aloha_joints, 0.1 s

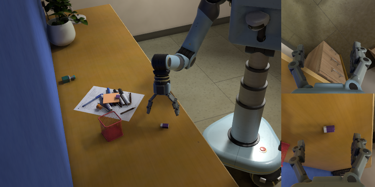R joints 31 15 94 24 -101 -11, 578 -298 64, 33 15 -93, -27 96 6, 104. L joints 53 0 63 0 -115 0, 613 241 82, -5 0 -100, 0 100 0, 104. Torso joints 370. Camera 1463 111 914, -69 -40 -60, -45 89 -7
[0.932, 0.000, 1.101, 0.003, -2.006, 0.000, 1.00, 0.542, 0.265, 1.649, 0.426, -1.768, -0.186, 1.00, 0.370]

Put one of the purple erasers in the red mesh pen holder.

[0.932, 0.000, 1.099, 0.003, -2.005, 0.000, 1.00, 0.539, 0.253, 1.629, 0.415, -1.750, -0.202, 0.62, 0.370]
